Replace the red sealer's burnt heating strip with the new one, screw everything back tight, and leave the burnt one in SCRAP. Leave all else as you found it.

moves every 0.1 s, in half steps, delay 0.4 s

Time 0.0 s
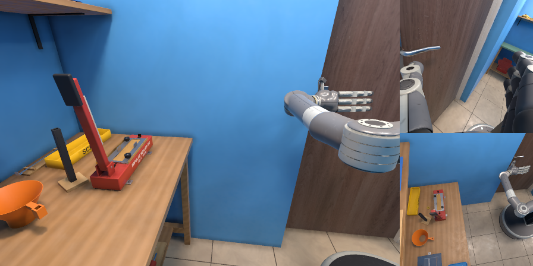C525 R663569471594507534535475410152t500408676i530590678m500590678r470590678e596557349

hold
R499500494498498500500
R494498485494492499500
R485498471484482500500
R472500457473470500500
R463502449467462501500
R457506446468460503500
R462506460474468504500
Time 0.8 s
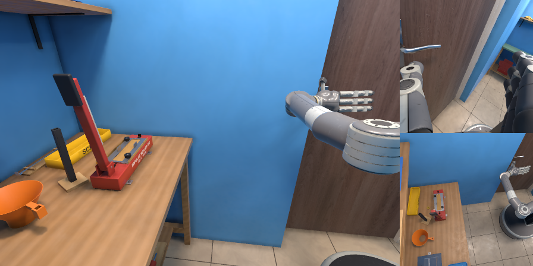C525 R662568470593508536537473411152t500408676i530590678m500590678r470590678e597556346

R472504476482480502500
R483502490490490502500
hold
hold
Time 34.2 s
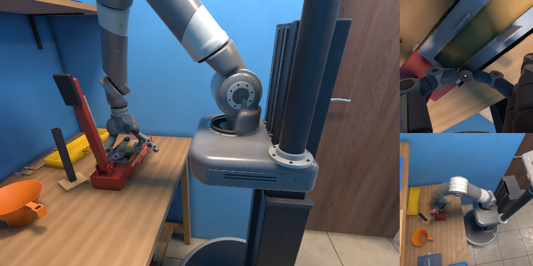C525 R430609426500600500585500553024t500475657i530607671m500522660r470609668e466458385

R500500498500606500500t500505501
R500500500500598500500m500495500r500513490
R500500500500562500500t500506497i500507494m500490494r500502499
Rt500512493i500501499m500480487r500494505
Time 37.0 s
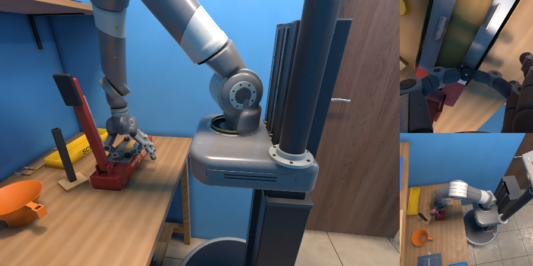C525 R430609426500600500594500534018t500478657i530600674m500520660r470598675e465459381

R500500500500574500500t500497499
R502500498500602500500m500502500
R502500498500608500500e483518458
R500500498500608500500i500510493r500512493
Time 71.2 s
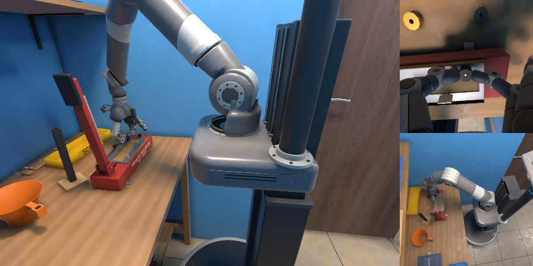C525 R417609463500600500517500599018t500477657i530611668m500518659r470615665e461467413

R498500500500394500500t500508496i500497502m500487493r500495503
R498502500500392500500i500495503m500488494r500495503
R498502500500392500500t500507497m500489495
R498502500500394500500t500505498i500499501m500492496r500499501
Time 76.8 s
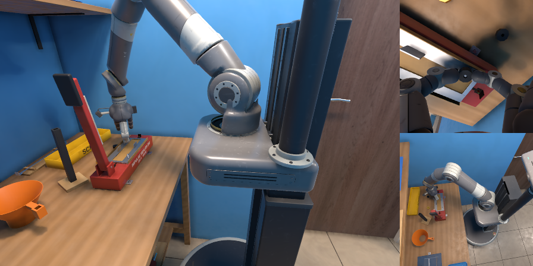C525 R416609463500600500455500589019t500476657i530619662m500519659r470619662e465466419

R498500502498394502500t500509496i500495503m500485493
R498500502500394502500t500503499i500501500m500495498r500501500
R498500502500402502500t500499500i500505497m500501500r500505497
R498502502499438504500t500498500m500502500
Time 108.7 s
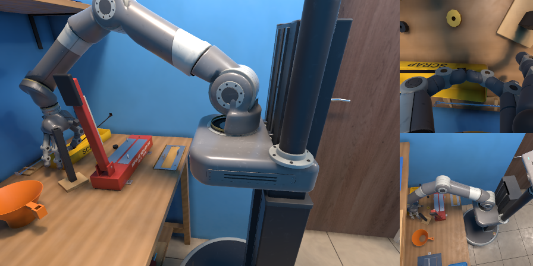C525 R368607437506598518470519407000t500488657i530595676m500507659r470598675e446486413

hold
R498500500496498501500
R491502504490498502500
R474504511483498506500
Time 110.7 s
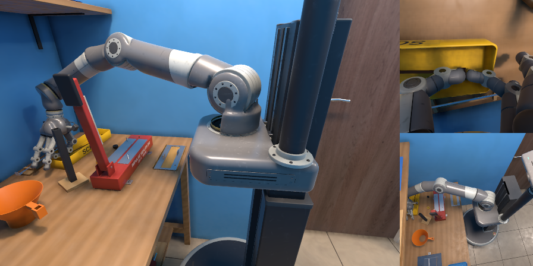C525 R350619442496599484474484405000t500486657i530595676m500510660r470598675e441513429

R500494500i500513490r500511492
R500478500i500508494r500507494
R498464502498506500500i500505496r500504497
R494464511491526506500
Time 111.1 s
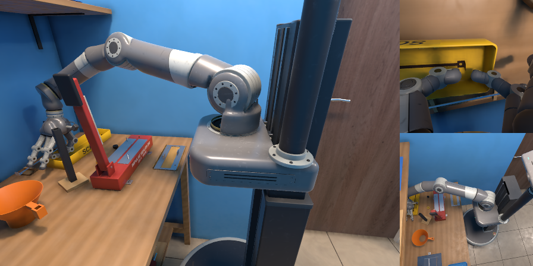C525 R350619442496599485474484405016t500479657i530613666m500518660r470615665e441513429

R490472520486546511500r500501499
R489478529482558514500
R494480530478560515500
R502482532476560513500
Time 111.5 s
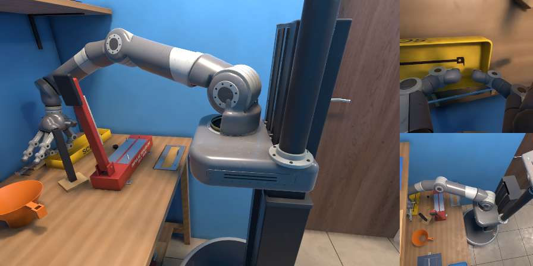C525 R350614442494598483470482406016t500479657i530625657m500519660r470624657e442511429

R509484535476560511500
R515486532475558509500
R520486529473558507500
R522486530473558506500
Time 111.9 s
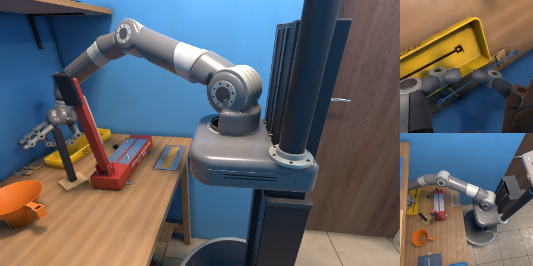C525 R347609448476594476436466431016t500479657i530625657m500519660r470624657e449504437

R522488530472558504500
R520490527472558502500
R518492527472556502500
R514492528473556499500
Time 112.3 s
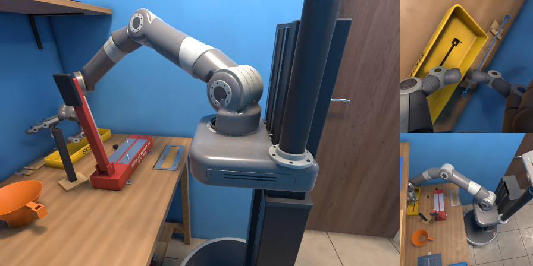C525 R351606455459587474416452474016t500479657i530625657m500519660r470624657e458496445

R510494529473558497500
R501496526473558497500
R493500526473558497500
R483502528475558495500
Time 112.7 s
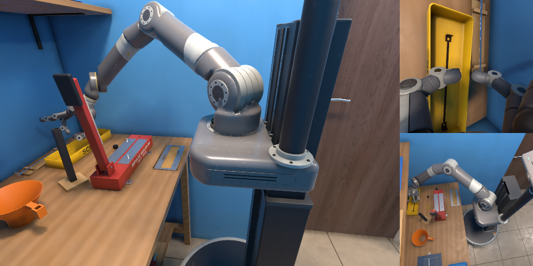C525 R354604461447582476415450518016t500479657i530625657m500519660r470624657e467491450

R473502528476558493500
R465506527476558493500
R457510529478558490500
R447516531480560490500
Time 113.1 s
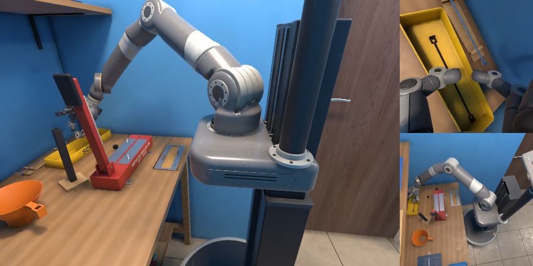C525 R354603467440579485433461563016t500479657i530625657m500519660r470624657e468488449

R440520526482558489500
R443524520484554489500
R450524516486546491500
R469524508493532493500
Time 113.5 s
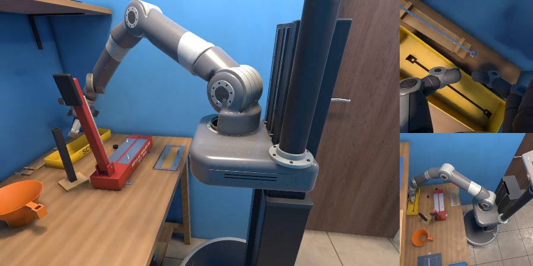C525 R346605475442581498471482594016t500479657i530625657m500519660r470624657e458490439

R484520503497518496500
hold
hold
hold
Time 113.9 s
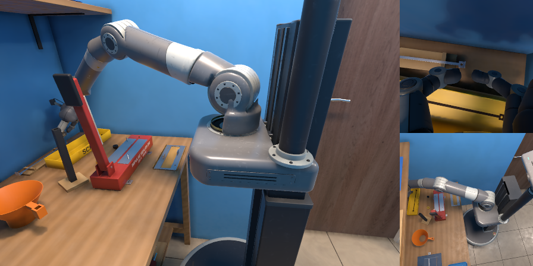C525 R335610480450586507508496600016t500479657i530625657m500519660r470624657e442504425

hold
R496508499
R494518499502500500500
R492526500
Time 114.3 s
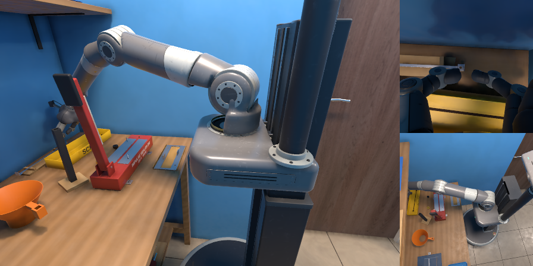C525 R334612480451587509513497599016t500479657i530625657m500519660r470624657e440508423

R490528500
R490526502
R492524502
R492520502
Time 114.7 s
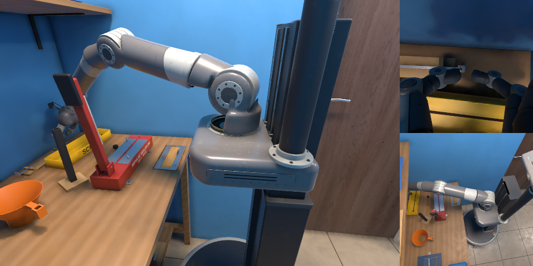C525 R332615480451587510513496599016t500479657i530625657m500519660r470624657e439510423

R496516501t500504500m500496500
R498512500t500505500m500495500
R498510500
Rt500504500m500495500
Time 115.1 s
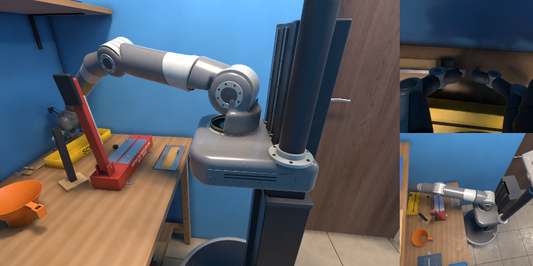C525 R331620480451587510513496599016t500479657i530625657m500519660r470624657e438517423

Rm500495500
Rt500503500m500495500
Rt500503500m500495500
Rt500504500m500496500
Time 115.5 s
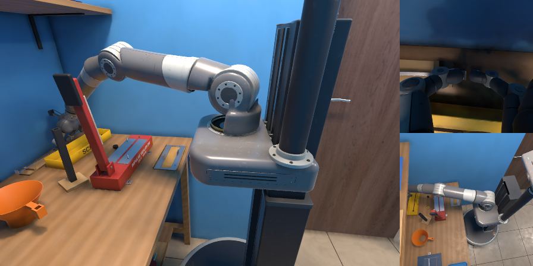C525 R330623481451587510513496599008t500483657i530625657m500514660r470624657e437520424

Rt500504500m500499500
Rt500502498i500499501m500495497r500498502
Rt500505496i500495504m500489493r500493506
Rt500508494i500491507m500483489
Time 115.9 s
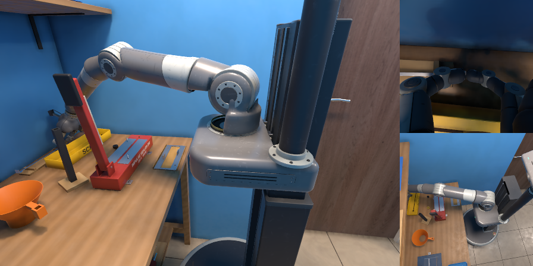C525 R330623481451587510513496599000t500486658i530625657m500509660r470624657e438520424

Ri500492507r500492506
Rt500509495i500492506r500492506
Ri500492506r500492506
R502496500i500492506r500492505
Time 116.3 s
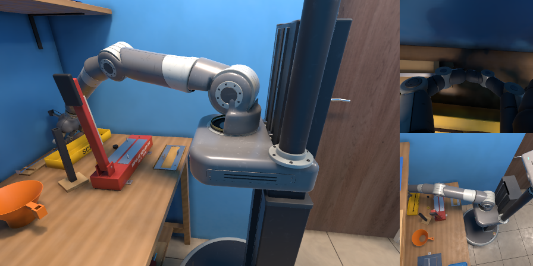C525 R330623481451587510513496599000t500488657i530622660m500508659r470621660e438520424

R502490500i500492505r500492505
R502484502i500493504r500492505
R502480502i500497502r500492505
R504476501i500496502r500492505
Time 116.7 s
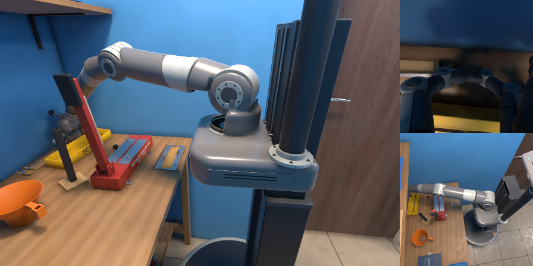C525 R330623481451587510513496599000t500488657i530612667m500507659r470612667e438520424

R504472501
R504466501
R506466501i500497501
R506468501i500496502
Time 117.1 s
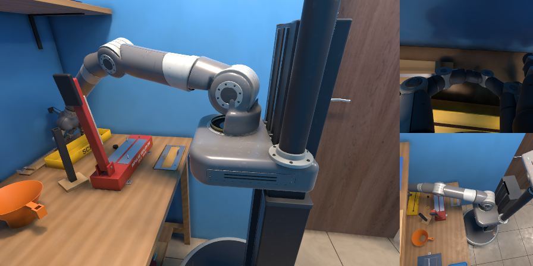C525 R330619481451587510513496599000t500488657i530606672m500507659r470602673e438517424

R504474501
R502484502i500496502
hold
hold
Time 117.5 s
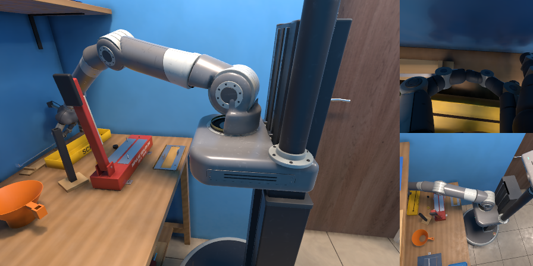C525 R331612481451586510513496599000t500488657i530600674m500507659r470598675e439511423

R508496500
R523492502
R546486505504498501500
R565486509510498500500
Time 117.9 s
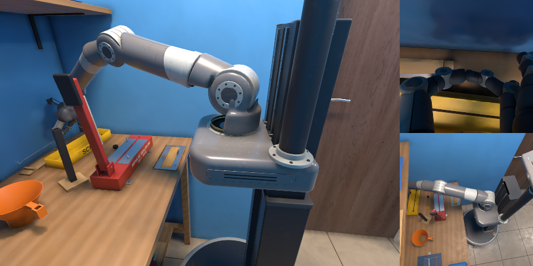C525 R332609481451587510513496599000t500488657i530596676m500507659r470598676e440508423

R575484516512498500500
R578484521514498497500
R578482521510500498500
R577478517506500499500
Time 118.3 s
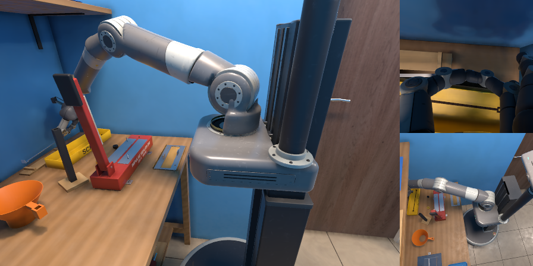C525 R339607482450586512512493599000t500488657i530596676m500507659r470598676e442502423

R580478514504500499500
R581482508
R580484502
R580484500498502498500
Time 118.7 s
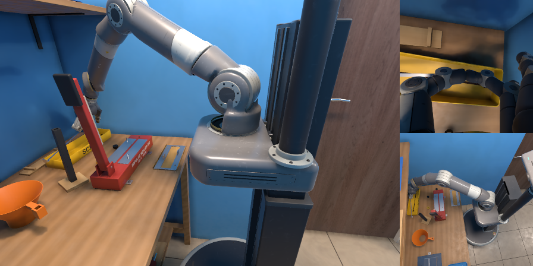C525 R356603486450585519512485598000t500488657i530596676m500507659r470598676e451486424

R581488496496502499500
R582490492494502499500
R584492489494502499500
R581494488494502499500
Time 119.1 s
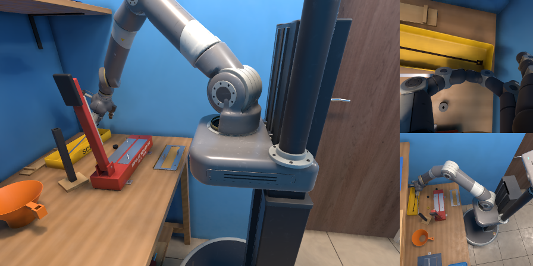C525 R374599488450584521512483598000t500488657i530596676m500507659r470598676e463474429

R581498486494502499500
R581502486494500499500
R580506484492500500500
R580508482490502500500
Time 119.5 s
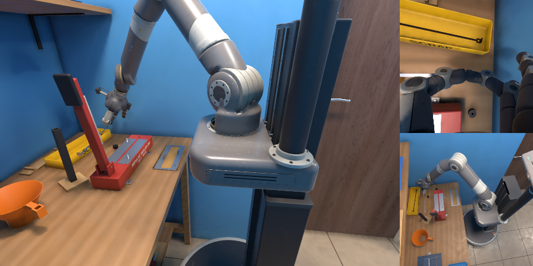C525 R392597486451585519514486598000t500488657i530596676m500507659r470598676e478465434

R580516480492502500500
R574522481492502500500
R556532485492502502500
R537538491494502501500
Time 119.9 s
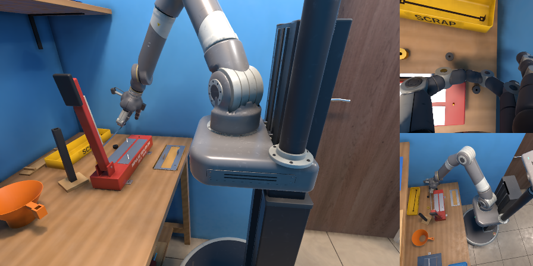C525 R410597482451586515515491598000t500488657i530596676m500507659r470598676e494460440

R518534496
R504526497
R500520498
R500514500
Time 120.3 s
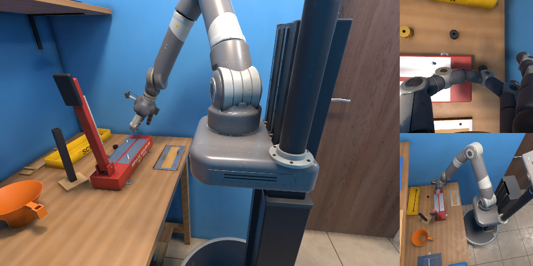C525 R424602479451586512516495599000t500488657i530596676m500507659r470598676e510461448

hold
hold
hold
hold
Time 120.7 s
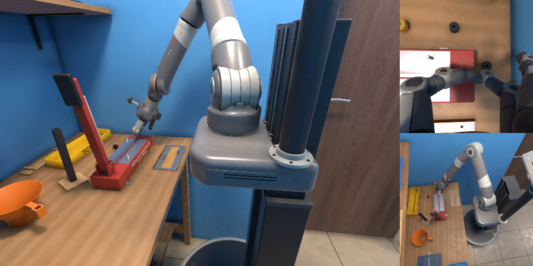C525 R426609478451586511517497599000t500488657i530596676m500507659r470598676e513467455

R502502498
R504502497
R504502497
hold
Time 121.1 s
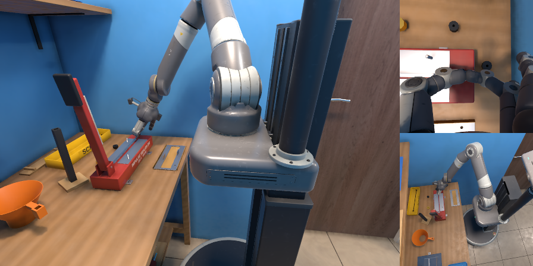C525 R426609478451586511517496599000t500488657i530596676m500507659r470598676e513467455

R502502498
hold
R500502500502500500500
hold
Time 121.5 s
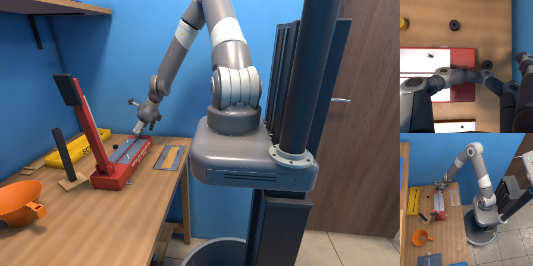C525 R426609478451586511517496599000t500488657i530596676m500507659r470598676e514468456

R500502500502500500500
hold
R500502498502500500500
hold
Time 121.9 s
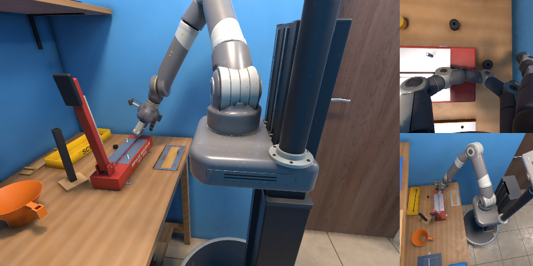C525 R426610478451586512517496598000t500488657i530596676m500507659r470598676e514468456

R500500500
hold
hold
hold
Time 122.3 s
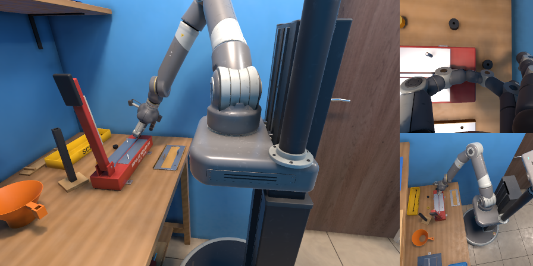C525 R426610477451586513517494598000t500488657i530596676m500507659r470598676e515469457

hold
R500502498
R500504498
R500504500
R500504500498500500500
Rt500507496i500499500m500488494
Rt500502499m500496498
Rt500499500i500501500m500501500
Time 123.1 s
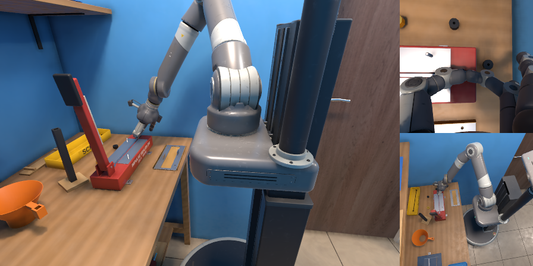C525 R426611477451586513517494598000t500488657i530596676m500507659r470598676e515469457

Rt500497500i500501500m500502500
Rt500496500m500503499
R498502500t500495500m500503499
Rt500490502i500514492m500509500r500513492
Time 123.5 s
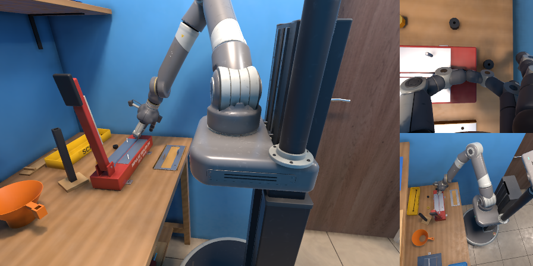C525 R426611477451586513517495598000t500488657i530595676m500507659r470598676e515469457

Rt500489503i500520487r500520487
Rt500489503i500520487m500506501r500520487
Rt500490503i500516489r500515489
Rt500498501i500510492r500509493
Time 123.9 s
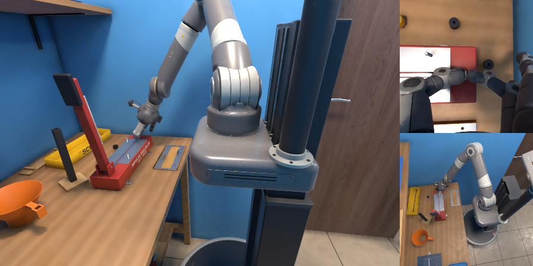C525 R427611477451586513517495598002t500486656i530596676m500511659r470598676e515470458

Rt500503500i500507495
Rt500505500r500503497
hold
Ri500501499
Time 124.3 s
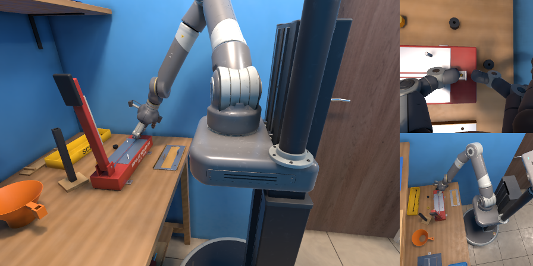C525 R426611477451586513517495598020t500475658i530617663m500518660r470619662e514470458

Rr500501499
R500494500
R500486500
R500476500
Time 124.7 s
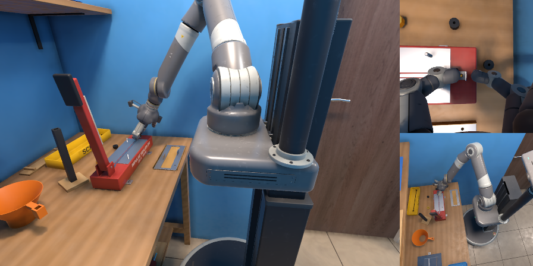C525 R426611477451586513517495598017t500478658i530624658m500518660r470624658e514470458

R504470497502496500500
R515472493508478498500
R529478484514460499500
R546488474520450498500
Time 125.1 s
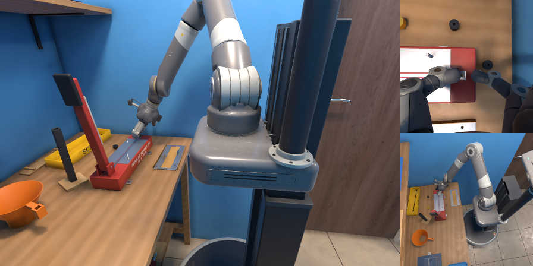C525 R426609477451586513517495598016t500479658i530624657m500518660r470624657e514468456

R561494467523444493500
R567494460522442489500
R567494458521442484500
R567496460518444480500
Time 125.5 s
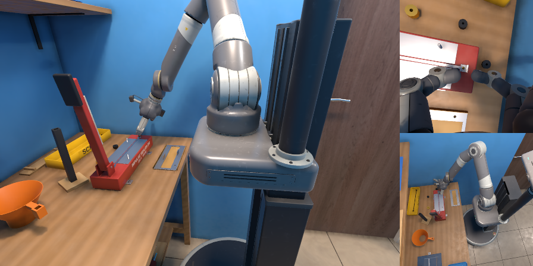C525 R429604475450586510501489599016t500479658i530624657m500518660r470624657e518463452

R565496460518444476500
R562496463517446474500
R558496466515446473500
R553500469512446469500
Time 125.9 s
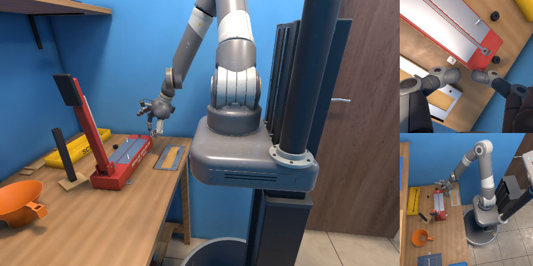C525 R446602466455589504452473584016t500479658i530624657m500518660r470624657e525458446

R545504473512448467500
R535508479510452467500
R524510485506456470500
R513512493504468477500
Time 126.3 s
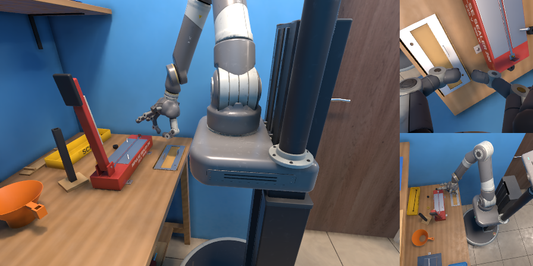C525 R460602458472596500418476552016t500479658i530624657m500518660r470624657e520450433

R504510499501482485500
R500506500501492494500
hold
hold
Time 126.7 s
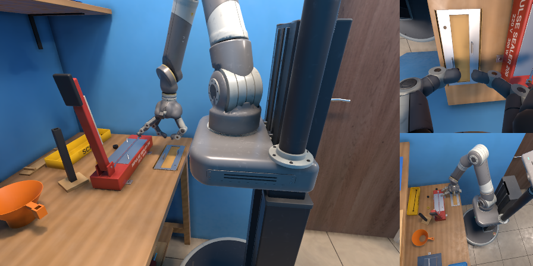C525 R467604453494600500402494518016t500479658i530624657m500518660r470624657e508447425

Rm500501501
Rt500492508i500496504m500509508r500496504
Rt500473518i500485511m500530518r500485511
Rt500447520i500473518m500549519r500474517
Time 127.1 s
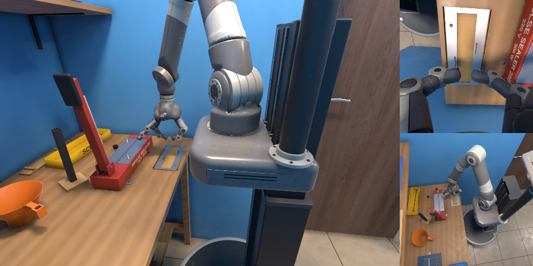C525 R468605453498600500401498513016t500479658i530624657m500518660r470624657e504448425

Rt500440511i500471517m500556511r500474516
Ri500479511m500540502r500479511
Rt500475497i500489505
Rt500487497m500512498
Rt500493498m500507498r500498501
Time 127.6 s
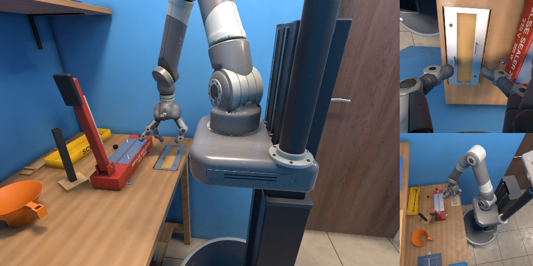C525 R468605454498600500401498513065t500457675i530611667m500545677r470611667e504448425

Rt500501498i500495500m500498498r500495500
R500506500t500510499i500487500m500489499r500488500
R500512500t500511500i500488500m500489500r500489500
R498516500t500510500i500489500m500489500r500489500
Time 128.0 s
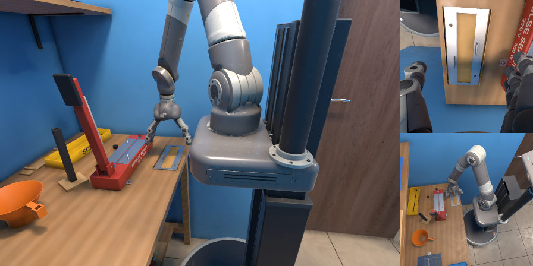C525 R468605454498600500401498513151t500411677i530591678m500586679r470591678e504448425

R498518500t500508500i500489500m500489500r500489500
R500518500t500507500i500495500m500496500
R500518500t500506500i500496500m500496500r500496500
R500520498t500501500i500499500m500499500r500501500
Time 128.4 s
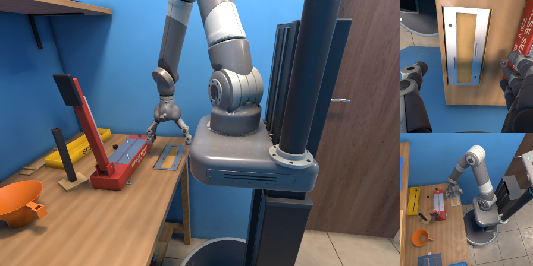C525 R468606454498600500401498513139t500417676i530580678m500579678r470580679e503449426

R500520500i500496500m500496500r500498500
R500518500t500499499i500498500m500498500
R500518500t500501500i500499500m500499500r500500499
R500520500t500509500i500496500m500496500r500497500
